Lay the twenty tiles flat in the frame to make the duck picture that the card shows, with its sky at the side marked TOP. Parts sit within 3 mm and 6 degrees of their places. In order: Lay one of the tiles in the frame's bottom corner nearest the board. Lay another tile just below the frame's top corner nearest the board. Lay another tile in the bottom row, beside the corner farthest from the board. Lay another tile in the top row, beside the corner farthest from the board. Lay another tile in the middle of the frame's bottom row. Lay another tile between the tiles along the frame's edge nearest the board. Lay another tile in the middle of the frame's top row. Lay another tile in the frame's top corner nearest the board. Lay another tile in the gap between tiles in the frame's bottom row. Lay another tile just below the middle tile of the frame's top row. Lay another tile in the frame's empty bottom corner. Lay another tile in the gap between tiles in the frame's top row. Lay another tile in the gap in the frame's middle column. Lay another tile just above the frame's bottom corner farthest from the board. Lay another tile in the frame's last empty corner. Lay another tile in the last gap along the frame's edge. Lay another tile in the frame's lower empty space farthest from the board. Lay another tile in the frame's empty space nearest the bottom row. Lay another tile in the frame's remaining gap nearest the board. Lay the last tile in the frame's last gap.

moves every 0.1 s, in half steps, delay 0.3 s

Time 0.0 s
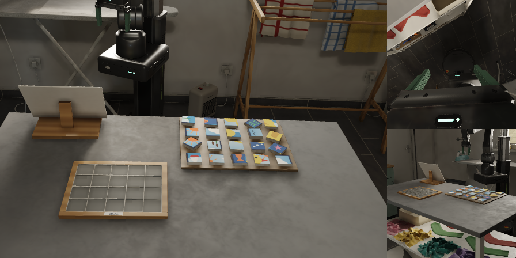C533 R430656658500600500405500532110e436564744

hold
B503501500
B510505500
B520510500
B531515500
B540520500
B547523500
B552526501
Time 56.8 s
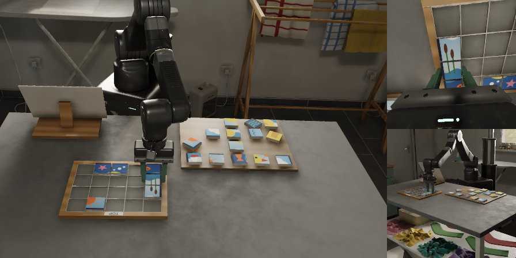C533 R484712499500600500400500494047e474606578

hold
hold
R498498501
R498490501
R500474503
R506458508
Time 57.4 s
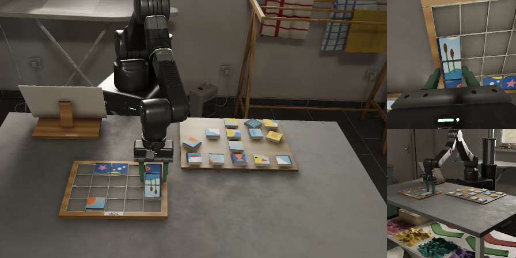C533 R484712499500600500400500494055e474606578

R518452516
R538454536
R565462558
R585472573500498500500
R594484582
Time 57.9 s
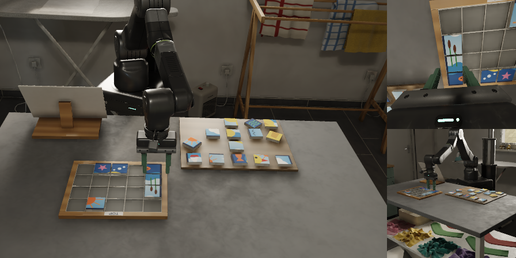C533 R486704501500600500400500494055e474602581

R596492585500498500500
R596496585
R596498585
R596498585500498500500
R596498585
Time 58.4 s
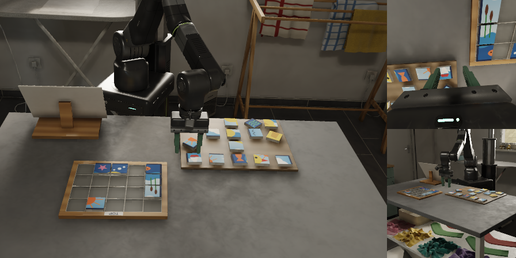C533 R511699521500600500400500493055e483593595

R596498585
R596500585502498499500
R596500585
R597506582
R597512582
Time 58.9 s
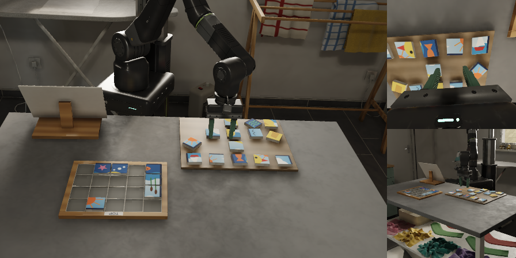C533 R538699544499600499400499492055e495589609

R587518576
R573522565500498500500
R550518545
R526514523
R506508508
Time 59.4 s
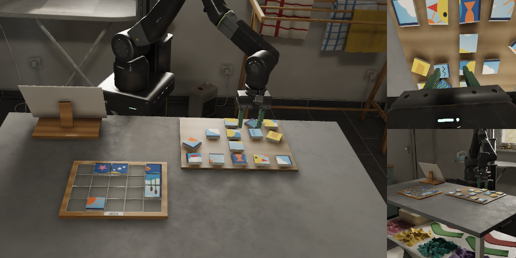C533 R563702566499600500400499491055e507591619

hold
R498498501
hold
hold
hold
hold
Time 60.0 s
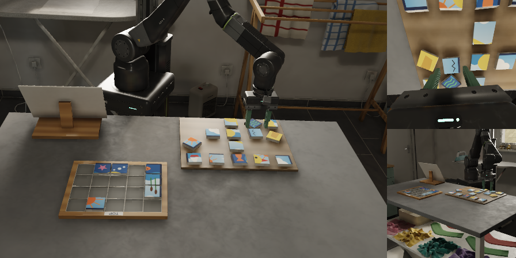C533 R569705570499600500400499490055e512594622

R496500498
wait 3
R498514501
R498530501
R497532500
R497524500500500500488
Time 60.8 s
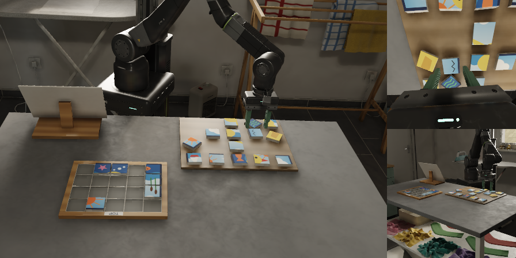C533 R568705570500600500401500490055e512594622

R498512501
hold
hold
hold
hold
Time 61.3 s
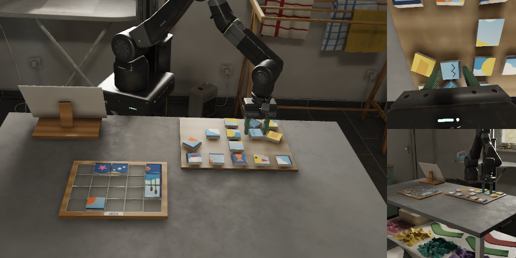C533 R568712570499600500401499490055e514597620

R497498500500500497495
hold
R498498501500500500500
hold
hold
R497480500
